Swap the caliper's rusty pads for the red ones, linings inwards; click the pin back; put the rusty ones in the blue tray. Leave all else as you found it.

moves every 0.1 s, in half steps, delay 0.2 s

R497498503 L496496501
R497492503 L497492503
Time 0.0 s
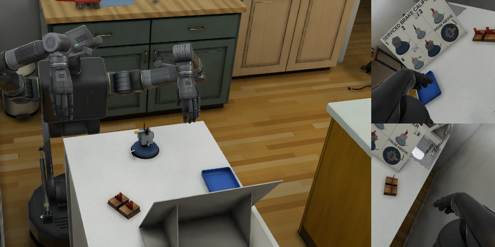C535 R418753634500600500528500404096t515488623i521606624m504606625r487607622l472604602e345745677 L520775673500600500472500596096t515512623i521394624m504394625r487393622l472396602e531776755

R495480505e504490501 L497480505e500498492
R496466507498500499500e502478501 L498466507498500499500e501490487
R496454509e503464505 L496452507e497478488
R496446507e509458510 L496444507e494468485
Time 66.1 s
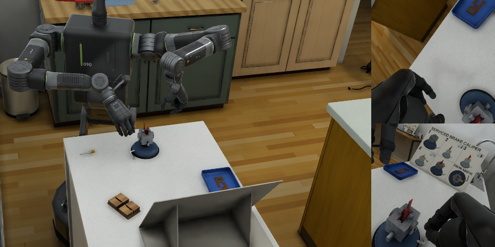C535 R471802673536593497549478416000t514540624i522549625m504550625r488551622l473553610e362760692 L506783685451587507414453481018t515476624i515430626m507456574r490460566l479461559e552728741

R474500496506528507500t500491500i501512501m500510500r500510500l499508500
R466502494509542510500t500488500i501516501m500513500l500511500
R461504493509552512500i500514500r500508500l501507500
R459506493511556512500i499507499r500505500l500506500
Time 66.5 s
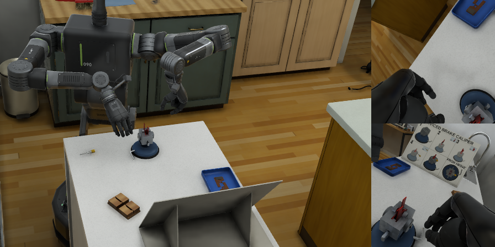C535 R468802672532595495538482409004t514536624i522555627m504556625r488557622l472558610e363760692 L506783685451587507414453481018t515476624i515430626m507456574r490460566l479461559e552728741

R461508493513558511500t501498500
R462508495514558509500t501500500
R464508494516558508500
R464510494516558506500i500499500
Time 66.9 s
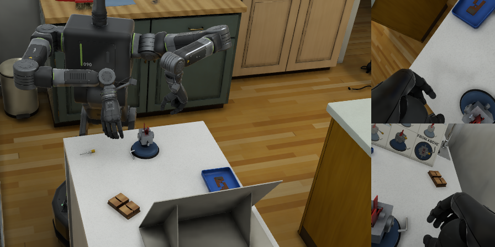C535 R460804670523597492502492400020t514529624i522565626m504563625r488564622l472566610e368758692 L506783685451587507414453481018t515476624i515430626m507456574r490460566l479461559e552728741

R464512496517558504500t501501501i499499500
R462514495517558502500e523498501
R460514495519558502500e521492501
R457514494518558500500e513482501
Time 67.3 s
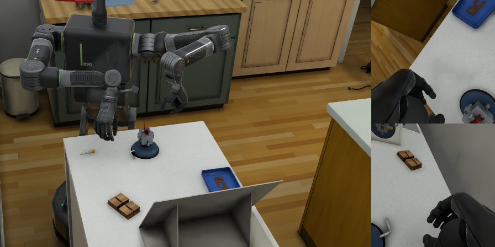C535 R453807669517598496462503407019t515529624i521564625m504563625r488564622l472566610e374759692 L506783685451587507414453481018t515476624i515430626m507456574r490460566l479461559e552728741

R458516496516558498500e506490501
R455518494514556497500e500502500
R458516498512556497500e500500500
R469510499506558501500e513494501
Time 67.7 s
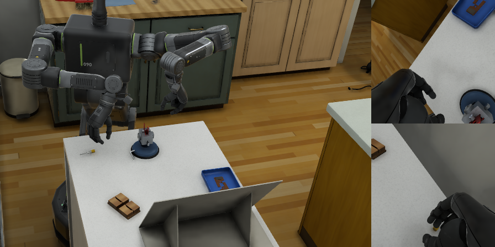C535 R445811668517598501429513431019t515530625i521564625m504563625r488564622l472566610e376756692 L506783685451587507414453481018t515476624i515430626m507456574r490460566l479461559e552728741

R480506503503560503500e527498502
R489504505501560506500e538502503
R491504504501560506500e538492505
R491504504501560506500e538496505
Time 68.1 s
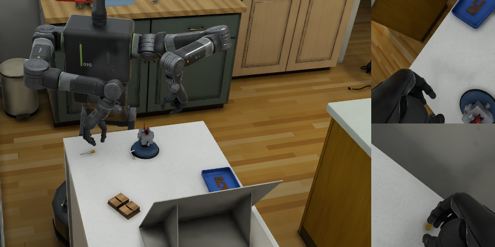C535 R439813667517598498407516466019t515530625i521564625m504563625r488564622l472566610e378756692 L506783685451587507414453481018t515476624i515430626m507456574r490460566l479461559e552728741

R488504503503558505500
R488506503505558505500e526510504
R488504503503560503500e525502502
R490502502503560503500e524492505
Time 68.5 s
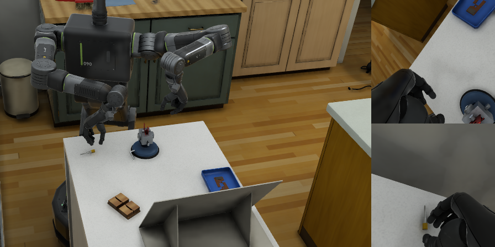C535 R437814667511599494401512507019t515530625i521564625m504563625r488564622l472566610e384757693 L506783685451587507414453481018t515476624i515430626m507456574r490460566l479461559e552727741

R491502504503560503500e519498504
R491504504505560503500e517502504
R491508504507558502500e511510504
R490506502504558501500
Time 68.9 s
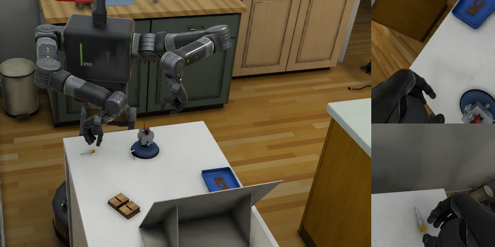C535 R435816667506600493412509547019t515530625i521564625m504563625r488564622l472566610e388756694 L506783685451587507414453481018t515476624i515430626m507456574r490460566l479461559e552728742

R490510502504558501500
R492508502504558499500
R494508501504550499500
R495506503504538499500
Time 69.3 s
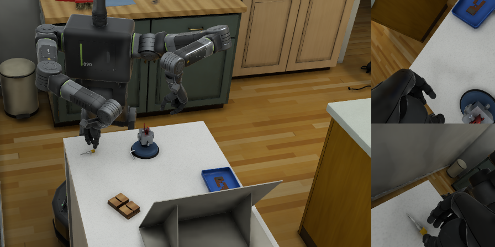C535 R434817668502600495439505579019t515530625i521564625m504563625r488564622l472566610e389759694 L506783685451587507414453481018t515476624i515430626m507456574r490460566l479461559e552728741

R497504503502524500500
R499502502502512500500
hold
hold
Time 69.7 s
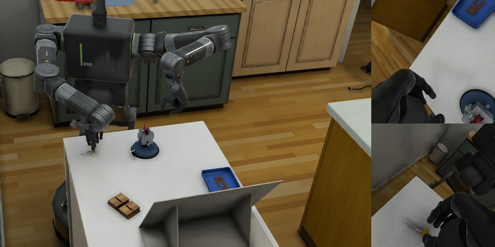C535 R433819668501600497460504591019t515530625i521564625m504563625r488564622l472566610e387762694 L506783685451587507414453481018t515476624i515430626m507456574r490460566l479461559e552728742

hold
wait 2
R494498501
hold
hold
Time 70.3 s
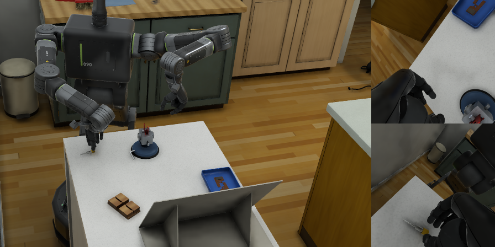C535 R433819668501600497460503592019t515530625i521564625m504563625r488564622l472566610e387762694 L506783685451587507414453481018t515476624i515430626m507456574r490460566l479461559e552728742

hold
R499510502
R498524500
R496532501502500500500
R497528503
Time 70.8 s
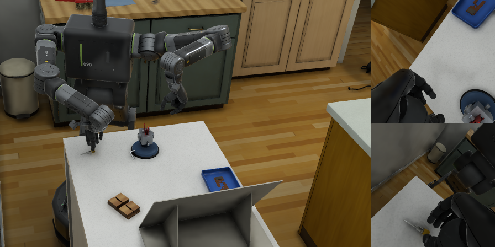C535 R433820668501600497460503592019t515530625i521564625m504563625r488564622l472566610e387762694 L506783685451587507414453481018t515476624i515430626m507456574r490460566l479461559e552728742

R497518503
hold
hold
Rt500504500i500497500m500497500r500497500l500496500
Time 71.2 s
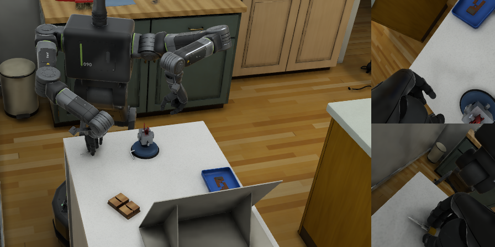C535 R433825668501600498460502592019t515530625i521564625m504563625r488564622l472566610e388766694 L506783685451587507414453481018t515476624i515430626m507456574r490460566l479461559e552728741

Rt500506500i500495500m500495500r500494500l500494500
Rl501494500
Rt500506500i500494500m500495500r500494500l501493499
Rt500501500i500494500m500498500r500494500l500494499
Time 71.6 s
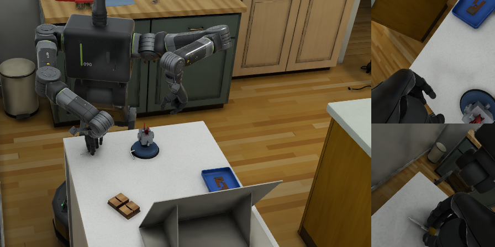C535 R433825668501600498460502592014t515533625i521563626m504561625r487561622l472563610e388766694 L506783686451587507414453481018t515476624i515430626m507456574r490460566l479461559e552728741

Ri500494500m500500499r500494500l500494500
Ri500492499m500501499r500495500l500496500
Rt500508497i500496498m500498499
Rt501515495i500494497m500496499
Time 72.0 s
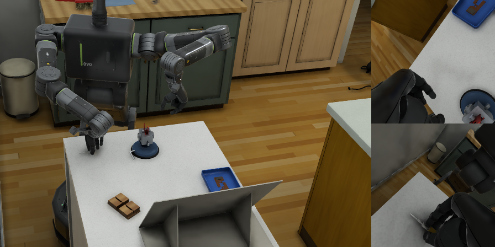C535 R433825668501600498460502592009t516534625i521558626m504559626r487554622l472555609e388766694 L506783686451587507414453481018t515476624i515430626m507456574r490460566l479461559e552728741

Rt502519494i500493497m500495499
Rt501517495m500494498
Rt501515495i499491497
hold
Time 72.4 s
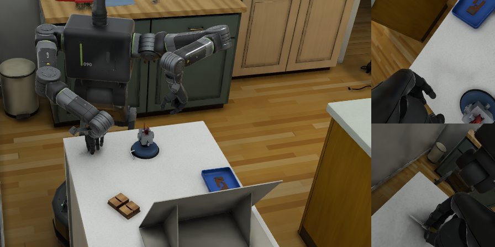C535 R433825668501600498460502592006t516537624i521557626m504559625r487551622l472553609e388766694 L506783685451587507414453481018t515476624i515430626m507456574r490460566l479461559e552728741

hold
R499492502500498500500t501512496i500492497
R499484502500496500500t501511497
R500478502498480500500t501510497i500493498
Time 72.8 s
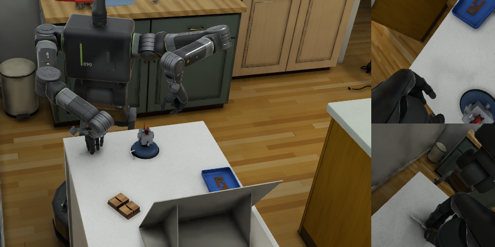C535 R433825667501600498460502592006t515537624i521557626m503559626r487551622l472553609e388765694 L506783685451587507414453481018t515476624i515430626m507456574r490460566l479461559e552728741

R499478502496464501500t501510497i499494498m501495498
R501478504494450501500t501510497
R503478503494444499500t500509497i500495498
R504478501496440499500
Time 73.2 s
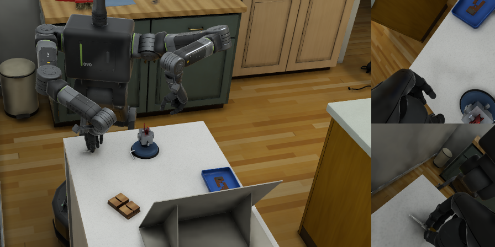C535 R433822667501600497449503586006t516536625i521557626m504558625r487551622l472553609e389763694 L506783685451587507414453481018t515476624i515430626m507456574r490460566l479461559e552728741

R502482501496440499500
R504482501495438497500
R504484501495440497500
R506484501495440497500
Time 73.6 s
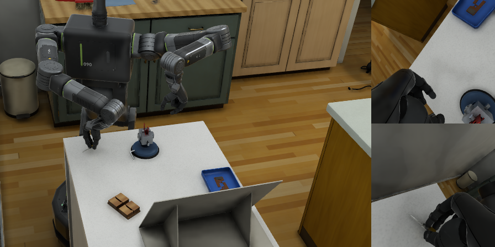C535 R434818667503600495419506558006t516536625i521557626m504558625r487551622l472553609e389758694 L506783685451587507414453481018t515476624i515430626m507456574r490460566l479461559e552728741

R506486501495440497500t500509497
R506484501495438495500e481486496
R508484500497440495500e477492497
R508486500497440495500e479490497
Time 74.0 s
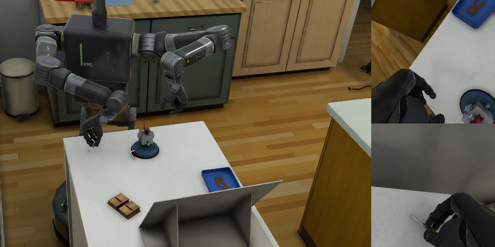C535 R436816667508599494402509519006t516536625i521557626m504558625r487551622l472553609e387753694 L506783685451587507414453481018t515476624i515430626m507456574r490460566l479461559e552728741

R510486500497440495500e475486498
R510486500499440494500e473484498
R512482499499440494500e475490498
R516478500499442496500e475502498
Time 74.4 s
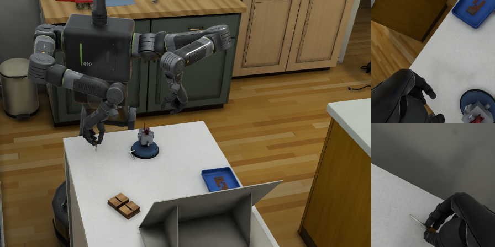C535 R438813667514599496404513477006t516536625i521557626m504558625r487551622l472553609e382750693 L506783685451587507414453481018t515476624i515430626m507456574r490460566l479461559e552728741

R521480503498442499500
R527476502497440503500
R530476503493440506500t501508498i499496499
R532478507493440506500e494504499
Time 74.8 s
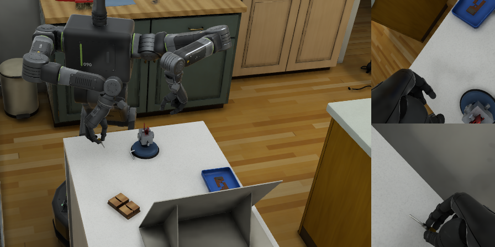C535 R442810667517599502421515440006t516536625i521557626m504558625r487551622l472553609e377750693 L506783685451587507414453481018t515476624i515430626m507456574r490460566l479461559e552728741

R530480507493440504500e491512498
R528486506492440502500
R529486508490440502500
R529488508490442502500
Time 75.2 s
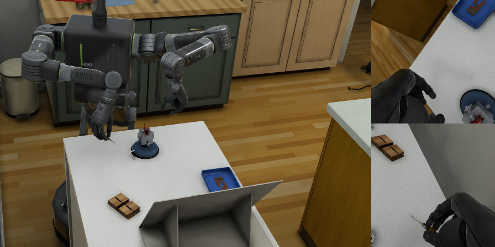C535 R448806667512599504453509412007t516536625i521557626m504558625r487551622l472553609e376749693 L506783686451587507414453481018t515476624i515430626m507456574r490460566l479461559e552728742

R531488509490440500500
R531490509489440498500
R531490511491440498500
R533490511491442498500
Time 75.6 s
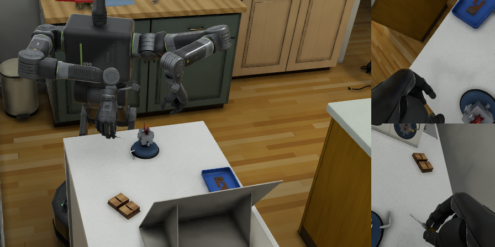C535 R455803668509600502493502400006t516536625i521557626m504558625r487551622l472553609e373747693 L506783685451587507414453481018t515476624i515430626m507456574r490460566l479461559e552728741

R538492513491444496500
R541496515495462497500
R536498514
R525498510500498498500
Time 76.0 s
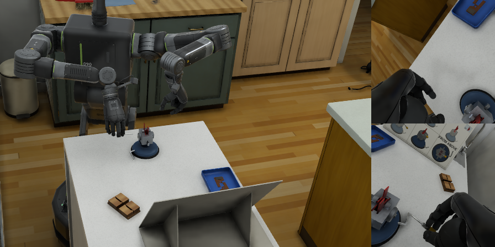C535 R462802670510600499534496406006t516536625i521557626m504558625r487551622l472553609e369747693 L506783685451587507414453481018t515476624i515430626m507456574r490460566l479461559e552728741

hold
hold
hold
Rt499508497
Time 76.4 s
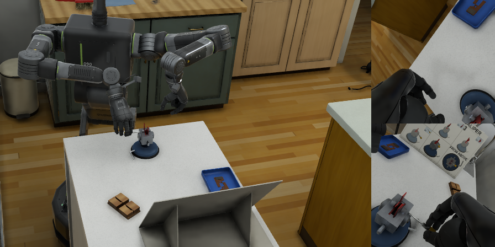C535 R468802672510599499540495409006t516536625i521557626m504558625r487551622l472553609e373747693 L506783685451587507414453481018t515476624i515430626m507456574r490460566l479461559e552728742

R487500499
R471500492499498502500
R452506489499498504500
R439516486499498506500
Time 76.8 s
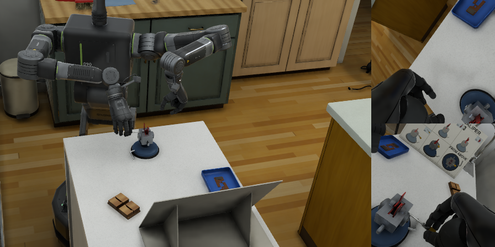C535 R467802672511599499540495409007t516536625i521557626m504558625r487551622l472553609e372747693 L506783685451587507414453481018t515476624i515430626m507456574r490460566l479461559e552728741

R439532488498498507500
R449548492498498507500
R465562498498498507500
R478568501498498507500
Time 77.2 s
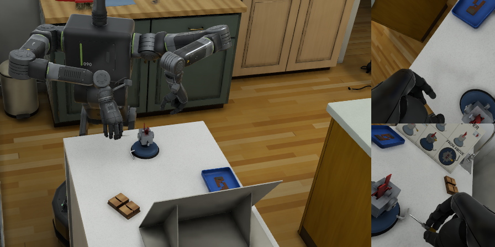C535 R457806668507600498542495409007t516536624i521557626m504558625r487551622l472553609e363748693 L506783685451587507414453481018t515476624i515430626m507456574r490460566l479461559e552728741

R488564503498498507500
R495550503
R497532503499500502500
R498516500
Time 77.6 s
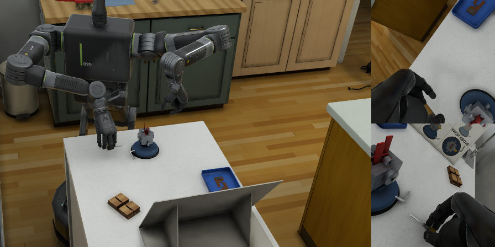C535 R451819668502600496543496410007t516536624i521557626m504558625r487551622l472553609e361754693 L506783685451587507414453481018t515476624i515430626m507456574r490460566l479461559e552728742

R499510502
R499506502
R499504502t500504499i500498499m500498499
Rt500501500i500499500m500499500
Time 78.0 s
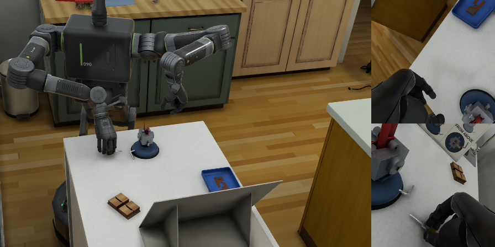C535 R451824668501600496543496410007t516536624i521557626m504558625r487551622l472553609e362757692 L506783685451587507414453481018t515476624i515430626m507456574r490460566l479461559e552728742

Rt500499500i500501500m500501500r500501500l500501500
Rt500498500i500502500m500502500r500502500l500502500
Rt500498500i500503500m500503500r500503500l500503500
Rt500497500i500503500m500503500r500504500l500504500
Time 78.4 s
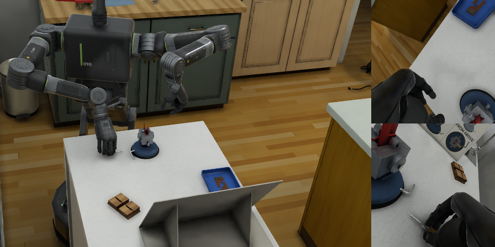C535 R451825668501600496543496410008t516535625i521558626m504558626r487551622l472553609e362758692 L506783685451587507414453481018t515476624i515430626m507456574r490460566l479461559e552728742

Rt500495500i500507500m500505500r500507499l500508500
Rt499496500i500505500r500507499
Rr500508500l500508500
Rr500507501l500506500
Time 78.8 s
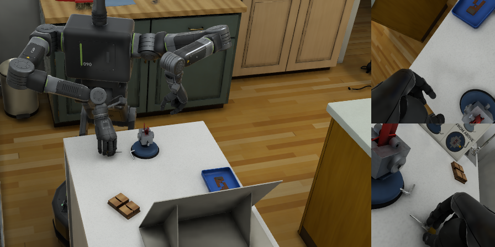C535 R451825668501600496543496410015t516531625i521562626m504562626r487556622l472558609e362758692 L506783685451587507414453481018t515476624i515430626m507456574r490460566l479461559e552728742

hold
hold
R494498501500510500500r500501500
R492500500500530500500
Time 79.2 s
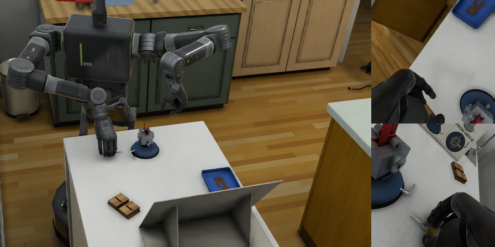C535 R451825668501600496543496410021t515529625i521565626m504565625r487565622l472567609e362758692 L506783685451587507414453481018t515476624i515430626m507456574r490460566l479461559e552728742

R490500500498546500500
R490500500499550502500
R492502500500540502500
R494504499
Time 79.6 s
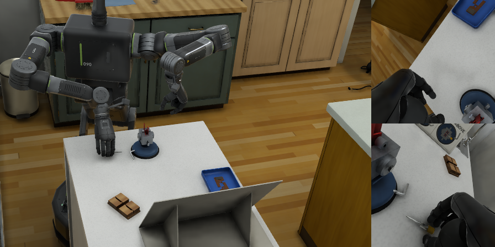C535 R450825668500600495527495404021t515529625i521565626m504565625r487565622l472567609e365758692 L506783685451587507414453481018t515476624i515430626m507456574r490460566l479461559e552728742

R496504501500506500500
hold
Rt501500499i500500499
Rt501500499
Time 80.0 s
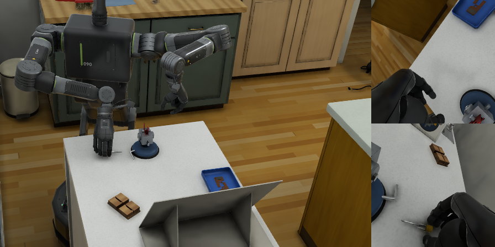C535 R449825668499600496509496401021t514529625i521565626m504565625r487566622l472567609e369759692 L506783686451587507414453481018t515476624i515430626m507456574r490460566l479461559e552728741

hold
R498504500
R498504499504496501500t501501500
R498504499511494502500i500498501m500497500r500496500l500497500
R498504499511494502500t501503501i500496501m500495500r500494500l500495500
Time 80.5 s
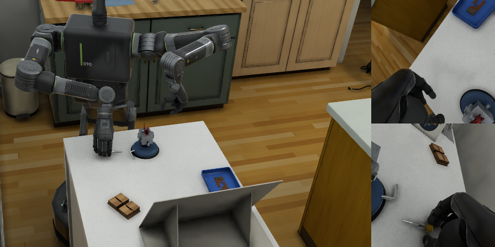C535 R449825668499600496509496400021t515528624i521565625m504565625r487566622l472567609e370759692 L506783686451587507414453481018t515476624i515430626m507456574r490460566l479461559e552728741

Rt500503501i500496500m500495500
Rt500503501i500494500m500494500r500494500l500495500
Rt500504500i500493500m500494500r500494500l500495500
Rt500505500m500494500r500494500l500495500
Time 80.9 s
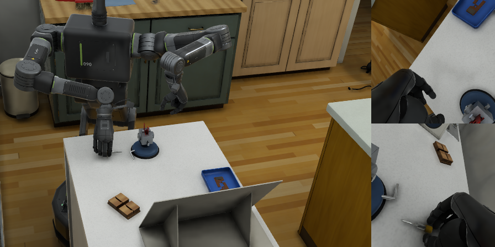C535 R449825667498600501512501401015t515531624i521563626m504560626r487560622l472562609e369759692 L506783685451587507414453481018t515476624i515430626m507456574r490460566l479461559e552728742

Rt500506500i500491499m500494500r500494499l500495500
Rt500505500i500490499m500495500l500495500
Rt500503499i500493498m500499499r500495500l500494500
Rt501507497i500492497m500500499
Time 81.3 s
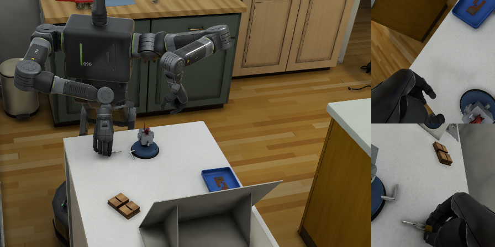C535 R449825667498600501512501401006t515535625i521559627m504553626r487553622l472556609e369759692 L506783685451587507414453481018t515476624i515430626m507456574r490460566l479461559e552728741

Rt501512495i499490495m500500498
Ri499490496
Ri499489496m500498499r500499500l501498500
Rt503510497
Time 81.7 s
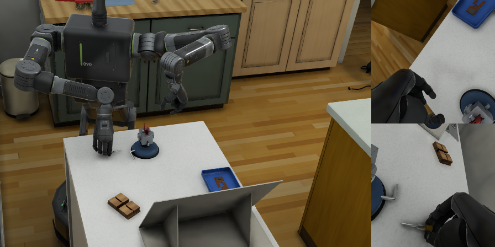C535 R449825667498600501512501401003t514537624i521559627m504552624r487549622l472551609e369759692 L506783685451587507414453481018t515476624i515430626m507456574r490460566l479461559e552728741

hold
hold
R497502505
R497498505
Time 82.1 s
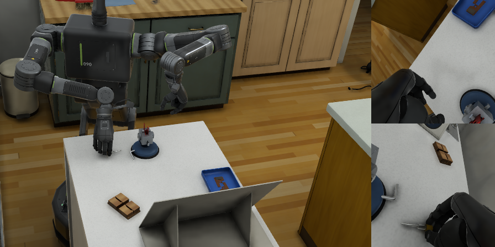C535 R449825667498600501512501401002t514537624i521559627m504551624r487548622l473550609e369759692 L506783685451587507414453481018t515476624i515430626m507456574r490460566l479461559e552728742

R497492505
R497488503
R499486502t503510497i499487496
R499486502
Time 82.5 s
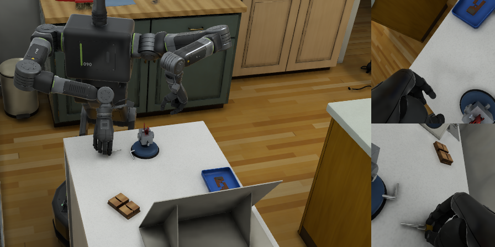C535 R449824667498600501512502401002t514537624i521559627m504550624r487548622l473549609e369759692 L506783685451587507414453481018t515476624i515430626m507456574r490460566l479461559e552728742

hold
hold
hold
R498478500500504498500
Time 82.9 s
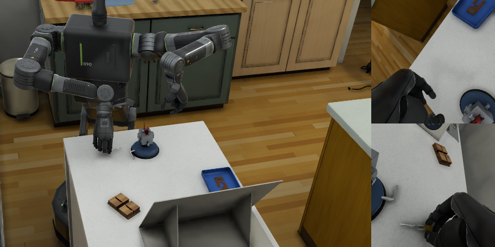C535 R449823667498600502512502401002t514537624i521558627m504550624r487548622l473549609e368757692 L506783685451587507414453481018t515476624i515430626m507456574r490460566l479461559e552728741

R500456502499506496500
R504434501498510492500
R509430504498512492500t504511497i499488496
R522430505498512492500
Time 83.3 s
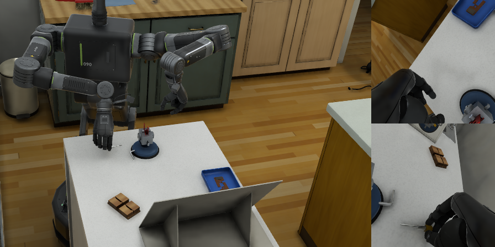C535 R449817667500600501510501400002t514537624i521558627m504550624r487548622l473549609e368755692 L506783685451587507414453481018t515476624i515430626m507456574r490460566l479461559e552728741

R537438508498512492500
R552456512498510492500
R561472516499508494500
R554488518
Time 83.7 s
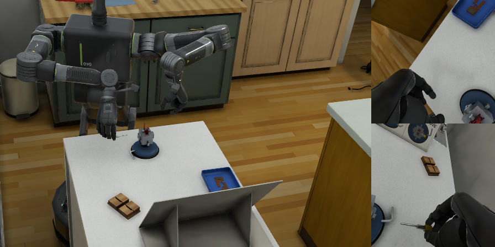C535 R455804668506600500501500400002t515537624i522558627m504550624r487548622l473549609e371749692 L506783685451587507414453481018t515476624i515430626m507456574r490460566l479461559e552728742

R539496515500502498500
R519500510
R505498505
hold
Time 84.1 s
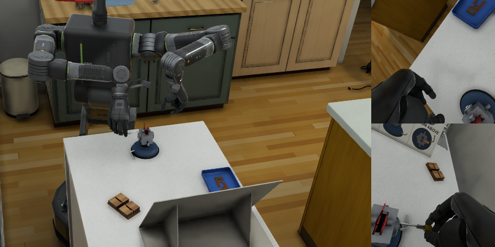C535 R466802671508600499498500400002t515537624i522558627m504550624r487548622l473549609e382748693 L506783685451587507414453481018t515476624i515430626m507456574r490460566l479461559e552728741

hold
hold
R503498503499498504500
R507498504498496509500t505511496
R510496506
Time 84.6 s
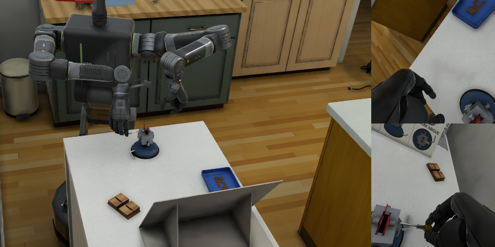C535 R466802671508600499498499400002t515537624i522558627m504550624r487548622l473549609e383748693 L506783685451587507414453481018t515476624i515430626m507456574r490460566l479461559e552728741

R508496506
R505496505
R505498505t503510497
hold
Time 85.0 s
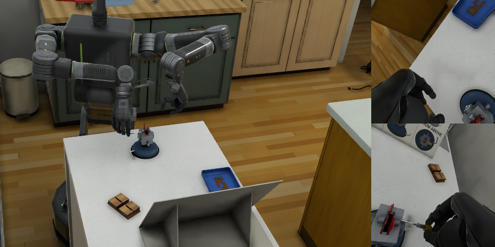C535 R468802672504600499500499400002t517537624i522558627m504550624r487548622l473549609e386747694 L506783685451587507414453481018t515476624i515430626m507456574r490460566l479461559e552728741

hold
hold
R489498498e493508498
R483498498
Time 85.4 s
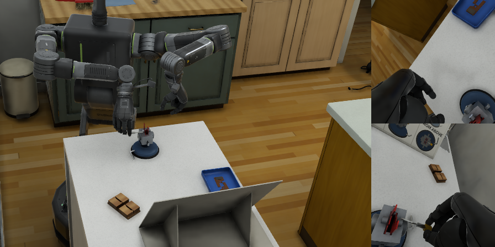C535 R469802672504600499500499400002t517536624i522558627m504550624r487548622l473549609e387747694 L506783685451587507414453481018t515476624i515430626m507456574r490460566l479461559e552728741

R485498497
hold
hold
R499498502
